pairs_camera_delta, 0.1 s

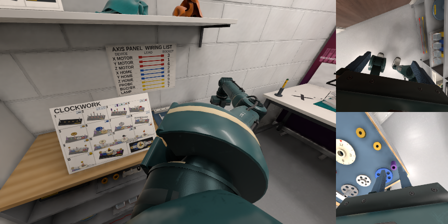R 323 9 777, 0 82 57, 100 1 0, 33. L -284 599 272, -8 77 63, 18 -61 77, 110. Base. Head -72 34. Camera 1312, 0 -82 -57

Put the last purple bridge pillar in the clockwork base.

R: position x=+5 y=+9 z=+2 | L: position x=+0 y=+0 z=+0 | head pan=+0.1 tilt=+0.0
